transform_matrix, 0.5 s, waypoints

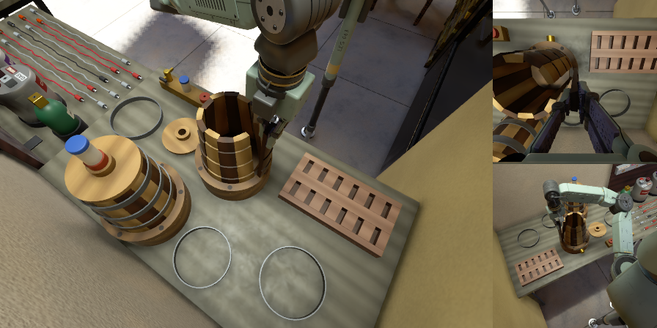R 659 77 268, 0 -3 -100, 17 98 -3, 11. Base. Camera 914 148 652, -41 -19 -89, -41 91 -1
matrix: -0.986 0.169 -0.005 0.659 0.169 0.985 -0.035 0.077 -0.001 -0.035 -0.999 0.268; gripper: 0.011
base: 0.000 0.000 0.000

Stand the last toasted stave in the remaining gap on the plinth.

matrix: -0.987 0.161 -0.004 0.654 0.161 0.986 -0.034 0.060 -0.002 -0.034 -0.999 0.260; gripper: 0.000
